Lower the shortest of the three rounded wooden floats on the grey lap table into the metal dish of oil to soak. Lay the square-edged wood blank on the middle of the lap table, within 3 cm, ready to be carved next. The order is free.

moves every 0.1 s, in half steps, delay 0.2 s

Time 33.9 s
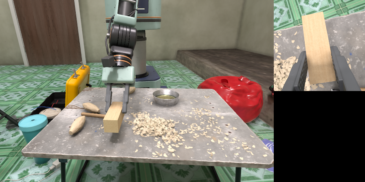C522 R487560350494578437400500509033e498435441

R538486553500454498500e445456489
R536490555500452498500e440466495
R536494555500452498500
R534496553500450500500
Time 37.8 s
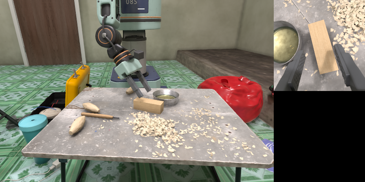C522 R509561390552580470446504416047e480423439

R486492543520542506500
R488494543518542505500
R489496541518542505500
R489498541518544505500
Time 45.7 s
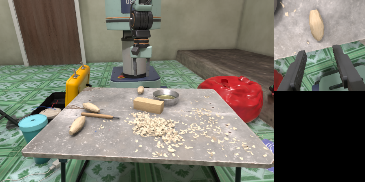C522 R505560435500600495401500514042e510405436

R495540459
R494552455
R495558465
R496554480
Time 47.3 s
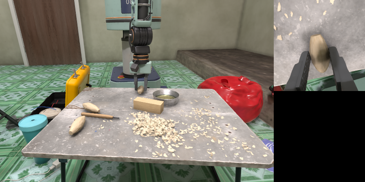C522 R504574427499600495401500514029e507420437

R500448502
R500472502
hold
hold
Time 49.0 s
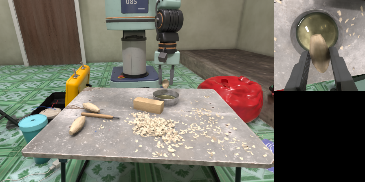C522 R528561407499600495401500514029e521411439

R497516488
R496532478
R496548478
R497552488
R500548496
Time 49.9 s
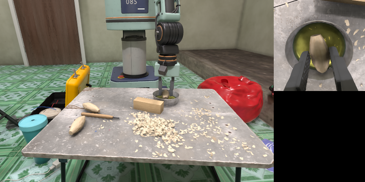C522 R528572404499600495401500514029e519424440

hold
R500500500
hold
hold
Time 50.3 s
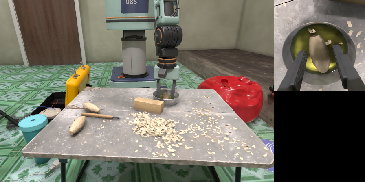C522 R527574404500600495401500514041e518425441

hold
hold
hold
hold
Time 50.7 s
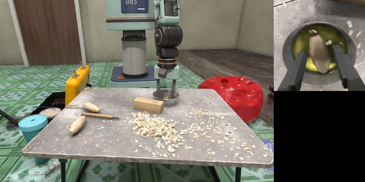C522 R528574404500600494401500514041e519426441

hold
R500482500
R500464500
R500438502
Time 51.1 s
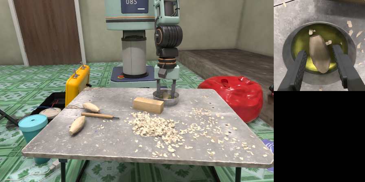C522 R528574404500600494401500514041e519425441

R499422506500500500539
R502408520
R505402537
R507406555
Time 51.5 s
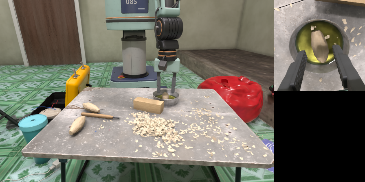C522 R528565404500600494401500514041e519416439

R507418561
R507436555
R506456543
R504474526
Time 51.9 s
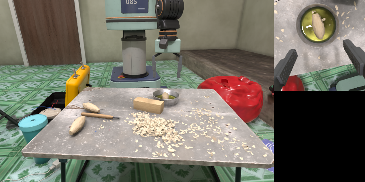C522 R529549411500600494401501514080e523398439

hold
hold
hold
hold
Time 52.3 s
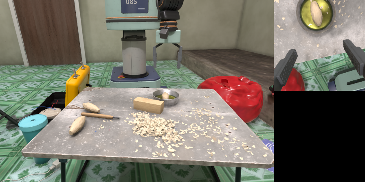C522 R529543417500600494401501514080e525391440

hold
hold
hold
hold
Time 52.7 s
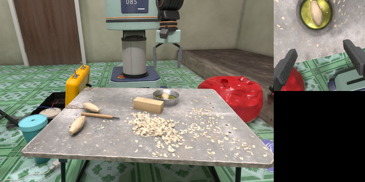C522 R529543417500600494401500514080e525391440

hold
hold
hold
hold
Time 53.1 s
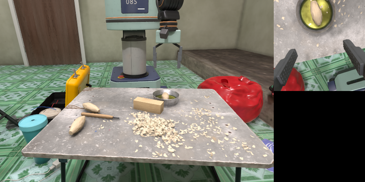C522 R529544417500600494401500514080e525391440

done
